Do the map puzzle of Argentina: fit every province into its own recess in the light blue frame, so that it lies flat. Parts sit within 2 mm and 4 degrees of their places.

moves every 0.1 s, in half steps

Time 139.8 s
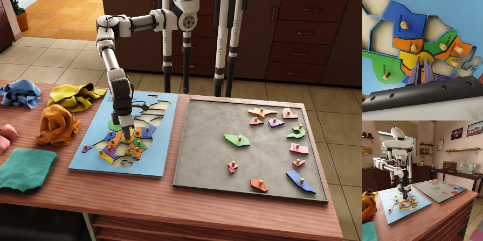C540 R450707473500600501536500407010e428632559

hold
hold
hold
hold
R515478503500504500500
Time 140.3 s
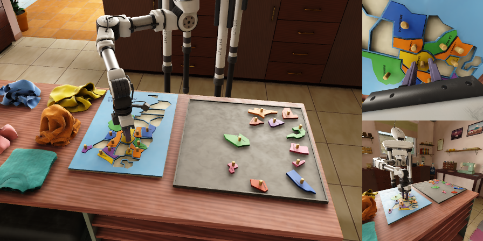C540 R450707473500600500536500407028e428632559

R534456506500508500500
R564450512500518500500
R589460517500526500500
R614478522502532499500
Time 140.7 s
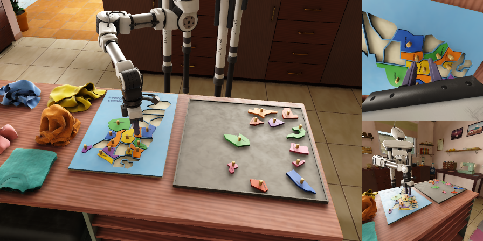C540 R462699475500600500525500403028e429626558

R627490525502536499500
R635498526500538500500
R637498527500540500500e533496449
R637500527500540500500
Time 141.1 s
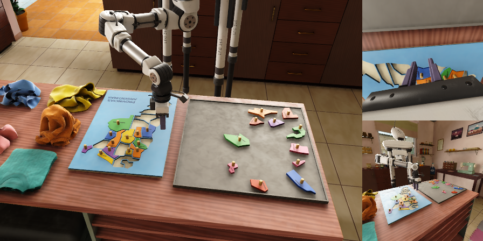C540 R489697480500600500499500400028e434624550

R634500527502538499500
R634500527502538499500
R635500526502540499500
R635502526500540500500
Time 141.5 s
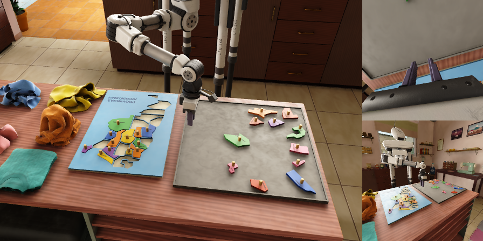C540 R516697485500600501472501404028e445623537

R635500526500540500500
R634500527499538498500
R634500527499538498500
R633500525500540500500
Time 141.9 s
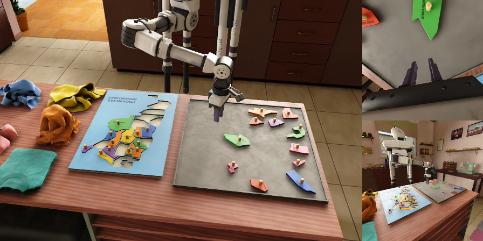C540 R544698491500600500447500415028e462622523

R634500524500540500500
R626500523500536500500
R613500521500532500500
R592506517499526498500
